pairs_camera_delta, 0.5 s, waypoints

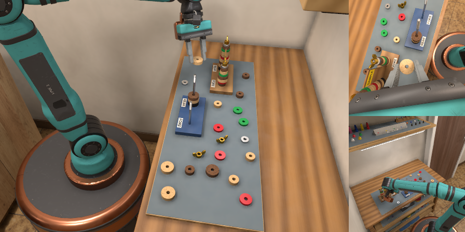R 81 -204 1010, 14 92 36, -94 23 -23, 37. Camera 712, 0 -71 -71

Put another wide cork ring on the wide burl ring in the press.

position x=-14 y=+38 z=-106 rotation rx=-0.5 ry=+13.8 rz=+13.8 grip=-10
